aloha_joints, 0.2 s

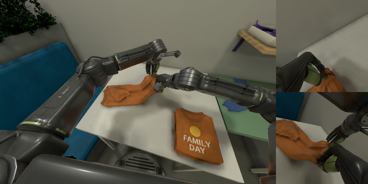R joints 82 40 -81 122 49 -71 60, 470 -50 103, 12 7 -99, 89 44 14, 0, tips 16 41 125, 22 54 127, 4 53 126, -13 47 121, -28 49 109. L joints 87 4 -81 64 56 -84 66, 610 -21 100, -11 -2 -99, -99 -13 11, 1, tips 14 -31 124, 21 -47 125, 6 -46 125, -12 -47 122, -28 -49 109. Torso joints 307. Base. Head 9 49. Camera 100 10 492, 65 10 -75, 15 -99 0
[1.526, 0.078, -1.407, 1.119, 0.973, -1.471, 1.157, 0.01, 0.014, -0.031, 0.124, 0.021, -0.047, 0.125, 0.006, -0.046, 0.125, -0.012, -0.047, 0.122, -0.028, -0.049, 0.109, 1.436, 0.694, -1.421, 2.124, 0.860, -1.231, 1.039, 0.00, 0.016, 0.041, 0.125, 0.022, 0.054, 0.127, 0.004, 0.053, 0.126, -0.013, 0.047, 0.121, -0.028, 0.049, 0.109, 0.307, 0.000, 0.000, 0.000, 0.149, 0.851]

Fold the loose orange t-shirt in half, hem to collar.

[1.560, 0.111, -1.415, 1.151, 1.018, -1.484, 1.149, 0.00, 0.019, -0.067, 0.108, 0.019, -0.028, 0.114, 0.005, -0.037, 0.120, -0.012, -0.047, 0.122, -0.028, -0.050, 0.109, 1.464, 0.667, -1.404, 2.129, 0.883, -1.261, 1.048, 0.00, 0.020, 0.078, 0.105, 0.019, 0.030, 0.115, 0.005, 0.043, 0.121, -0.013, 0.047, 0.121, -0.028, 0.050, 0.109, 0.307, 0.000, 0.000, 0.000, 0.150, 0.851]
